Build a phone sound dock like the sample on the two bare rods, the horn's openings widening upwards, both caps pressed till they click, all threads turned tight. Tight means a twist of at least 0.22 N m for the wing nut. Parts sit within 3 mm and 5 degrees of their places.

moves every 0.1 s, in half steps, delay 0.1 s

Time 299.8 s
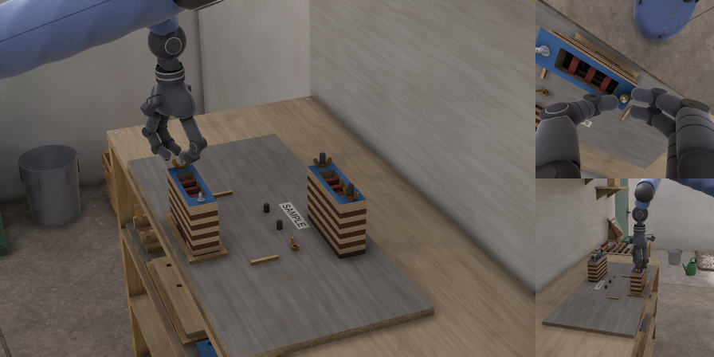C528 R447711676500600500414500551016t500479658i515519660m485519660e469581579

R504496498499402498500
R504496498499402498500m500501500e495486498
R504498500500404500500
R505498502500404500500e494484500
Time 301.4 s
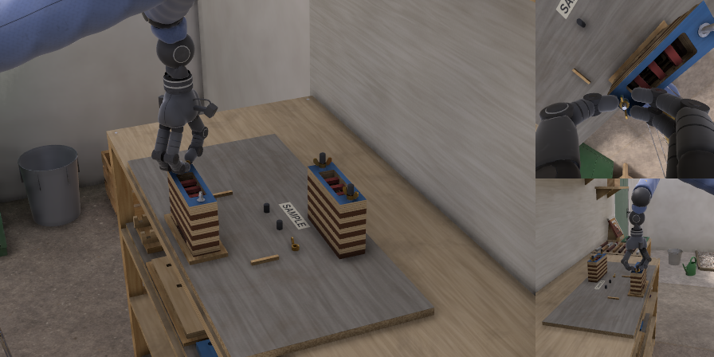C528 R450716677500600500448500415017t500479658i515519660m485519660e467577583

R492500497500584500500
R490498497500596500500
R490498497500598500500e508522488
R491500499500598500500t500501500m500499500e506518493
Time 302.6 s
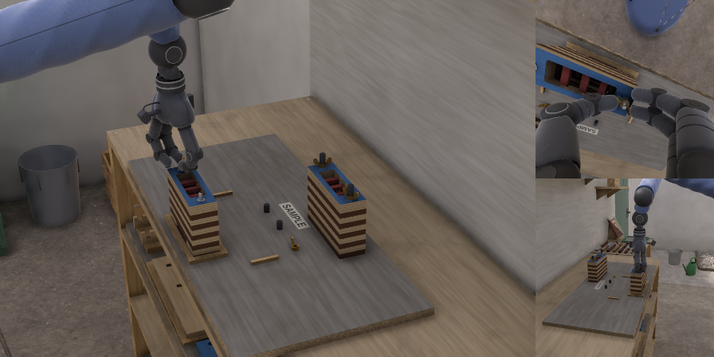C528 R446716677500600500450500587017t500479659i515519660m485519660e471587580

R495498509500598500500t500502500e507524501
R497498510501598502500e506524500
R499498509501600502500e506520498
R499498509500602500500t500502499e506522500
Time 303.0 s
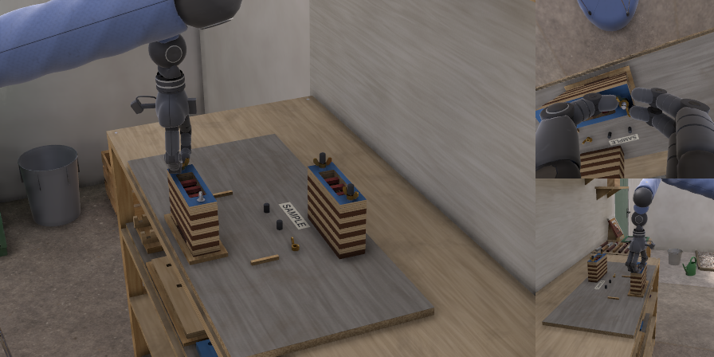C528 R446716678500600500519500598017t500479659i515519660m485519660e472591581

R499498509500602500500e506524500
R501498508500600500500e506520498
R500494504500550500500
R496488502500472500500
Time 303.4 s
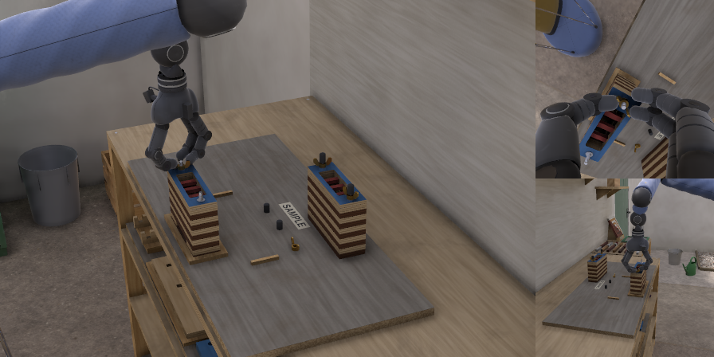C528 R446716680500600500572500570017t500479659i515519660m485519660e473594581

R493484499499416498500t500502498e494480496
R493482494499398498500e493474492
R493484494500398500500t500499500m500500501e492476490
R497486493500400500500e493480488
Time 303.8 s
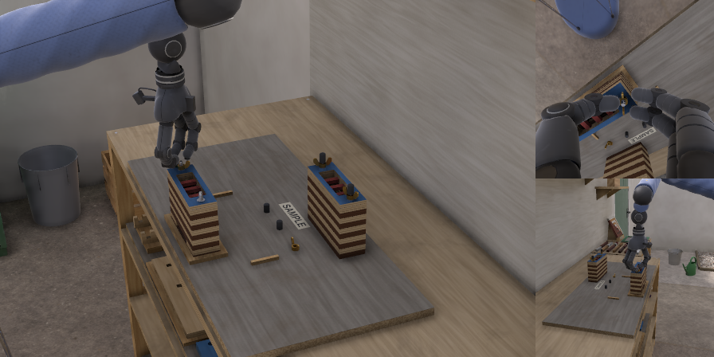C528 R446713679500600500514500599015t500481658i515519660m485519660e471589580

R497488493500402500500e493482488
R500488494500402500500e494482490
R500492494499402498500e493484494
R500496496499402498500e496488495
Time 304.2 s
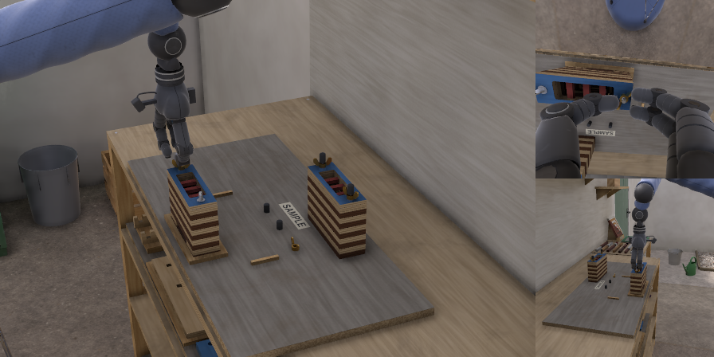C528 R446711677500600500446500584016t500480658i515519660m485519661e470584579

R501498497499404498500
R503498497500404500500e494488496
R505498496500402500500
R506496498499402498500
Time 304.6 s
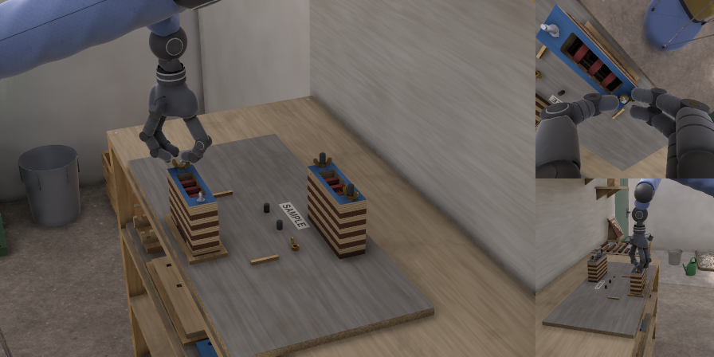C528 R447711676500600500404500529016t500480658i515519660m485519661e469581578

R504496500499402498500e494486502
R503498503499404498500
R503498503500404500500e493484505
R503498503500402500500
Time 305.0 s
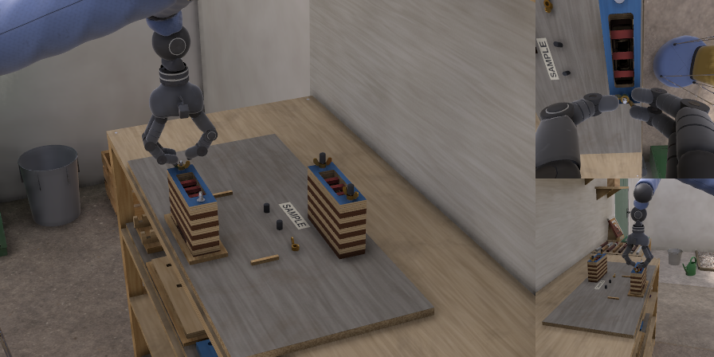C528 R449711676500600500408500460016t500480658i515519660m485519661e467577580

R504500505499402498500
R502502506499406498500e496488510
R500512506500434500500
R499524503500472500500
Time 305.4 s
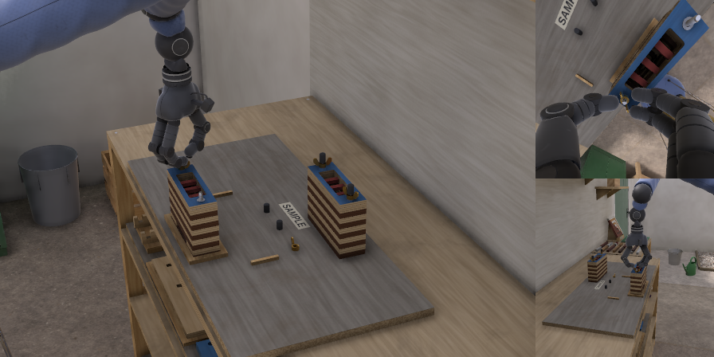C528 R450712677500600500450500414016t500480658i515519660m485519661e466575582

R498522501
R498508501
hold
hold
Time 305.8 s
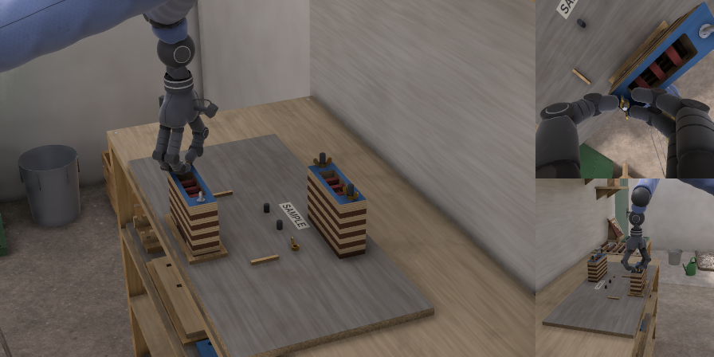C528 R450716677500600500452500412016t500480658i515519660m485519661e467577583

R493498499500540500500
R492500497500578500500e506518489
R492500497500596500500
R492500497500598500500
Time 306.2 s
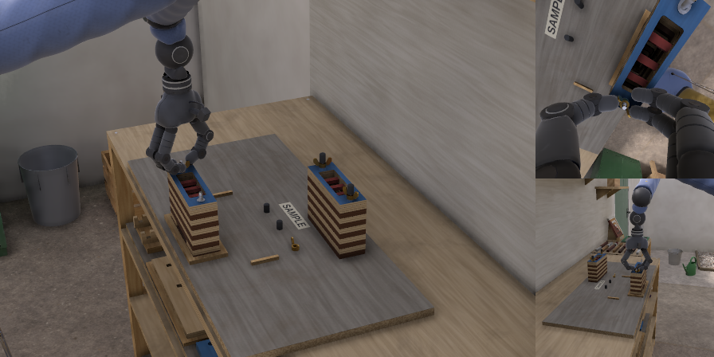C528 R449716676500600500419500442017t500479658i515519660m485519661e468579581

R490500497500598500500m500500499e508522488
R489498500500598500500e506518493
R490498502500598500500e507520495
R490498502500598500500e508520493
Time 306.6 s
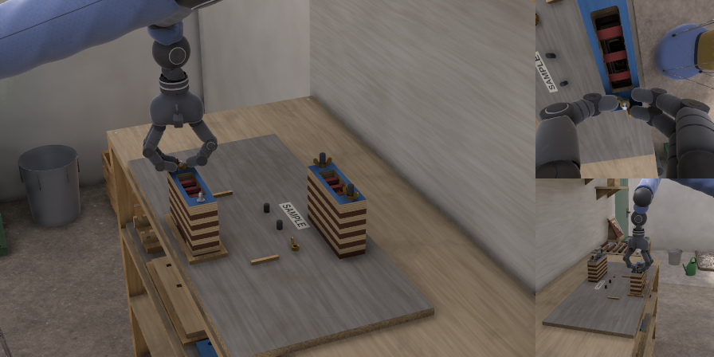C528 R448716676500600500400500509017t500479659i515519660m485520660e469583580

R491498504500598500500e507522497
R490498506500598500500e508524499
R492498507501598502500e507520495
R492498507501598502500t500501500m500499499
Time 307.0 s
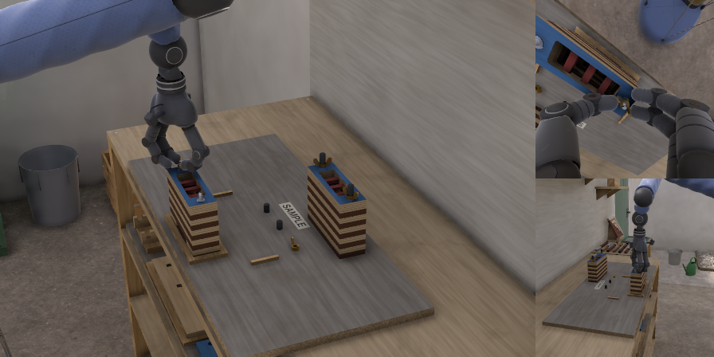C528 R446716677500600500431500572018t500479659i515519660m485520660e471587580

R494498507500596500500
R495498509500596500500t500502500m500498499e506520500
R497498510500598500500e505518502
R497498510500600500500e506520500
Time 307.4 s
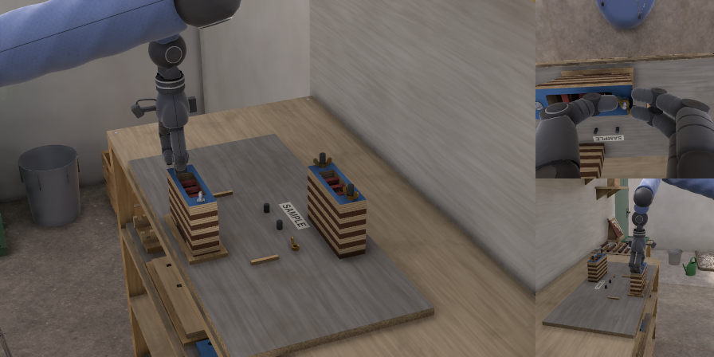C528 R446716678500600500494500600018t500479659i515519660m485520660e472590581

R499498509500602500500t500502499m500498500e506522500
R501498508500602500500e506524500
R501498508500602500500e506524500
R500498506500576500500t500502499e505516496
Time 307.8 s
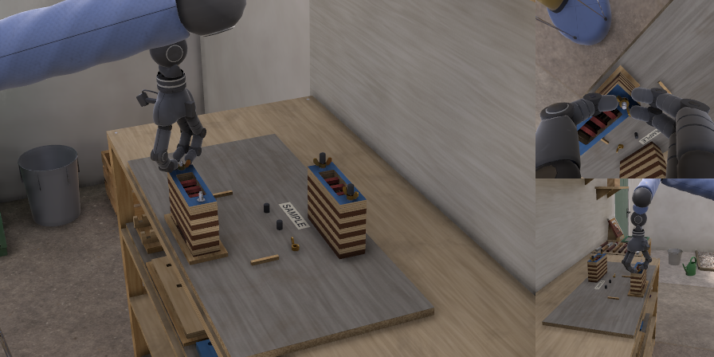C528 R446716679500600500562500578017t500479659i515519660m485519660e473594581

R499492503500504500500
R495486498500436500500e495484493
R492482497500402500500e493474492
R491482495500398500500m500501500e492476490
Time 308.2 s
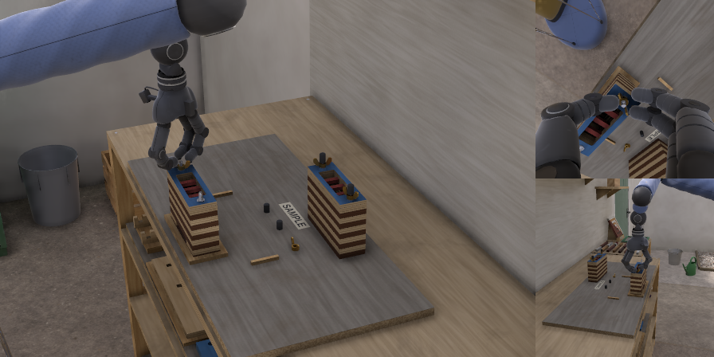C528 R446714679500600500539500592015t500481658i515519660m485518660e472591581

R495484493499398498500t500499500e494478490
R497486493499400498500e494480490
R498488494500402500500e494482490
R500492494500404500500e494484490
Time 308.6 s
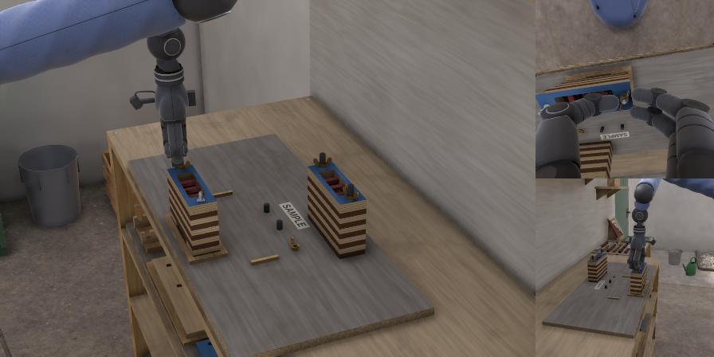C528 R446712678500600500468500595016t500480658i515519660m485519660e471586579

R501496493500402500500e494486491
R502498495499402498500
R503498497499402498500
R504496498499404498500e495488498
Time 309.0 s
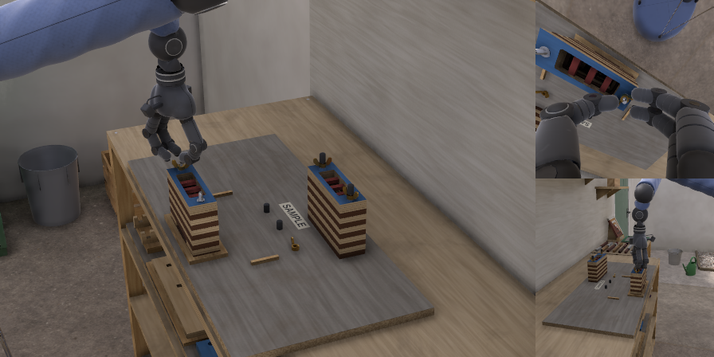C528 R447711676500600500414500551017t500480658i515519660m485519660e469583578

R504498498500404500500
R504498500500402500500e493484499
R504498500499402498500
R503496503499404498500
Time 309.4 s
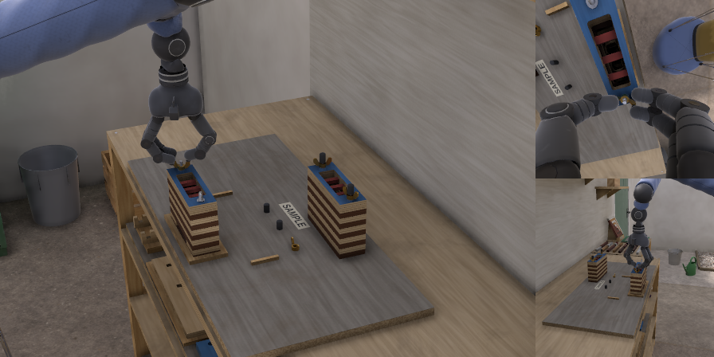C528 R448711676500600500401500483017t500480658i515519660m485519660e468579579

R503498503500404500500e494486502
R504500505500402500500
R502500506499402498500
R500506506499420498500
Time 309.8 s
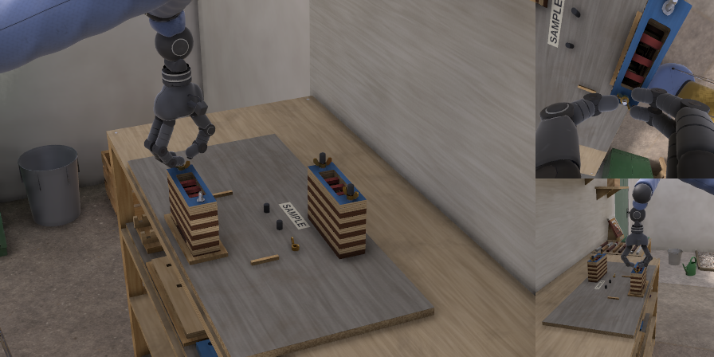C528 R450712676500600500436500423017t500480658i515519660m485519660e467576581

R500520504500458500500e504508509
R498526501500488500500
hold
hold
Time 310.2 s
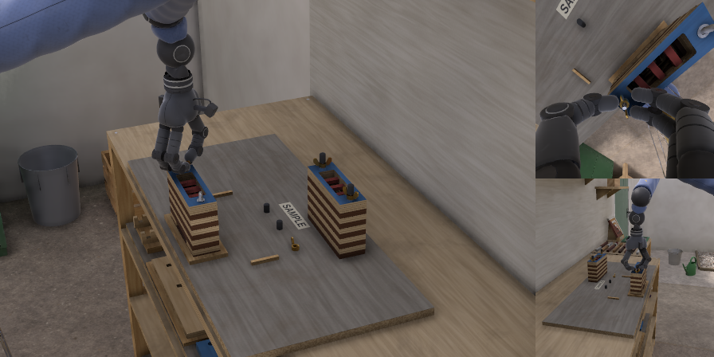C528 R450716677500600500452500412017t500480658i515519660m485519660e467577583

R496496502
hold
R496498502500506500500t500501500i500499500m500499500
R498500501500522500500t500505498i500496498m500496498
